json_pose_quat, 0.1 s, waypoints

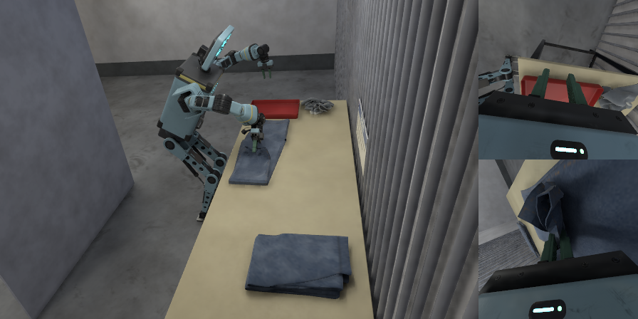R 493 -409 54, -1 -82 -58, 0 58 -82, 8. L 456 462 181, 9 0 -100, 100 -3 9, 35. Base. Camera 866 -2112 1127, -22 81 -54, 97 20 -10
{"right": {"position": [0.493, -0.409, 0.054], "rotation": [0.003, -0.004, -0.888, 0.459], "gripper": 0.008}, "left": {"position": [0.456, 0.462, 0.181], "rotation": [0.029, 0.715, 0.697, 0.032], "gripper": 0.035}, "base": [0.000, 0.000, 0.000]}

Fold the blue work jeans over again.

{"right": {"position": [0.492, -0.409, 0.053], "rotation": [0.003, -0.003, -0.890, 0.455], "gripper": 0.005}, "left": {"position": [0.456, 0.463, 0.180], "rotation": [0.032, 0.716, 0.697, 0.034]}}
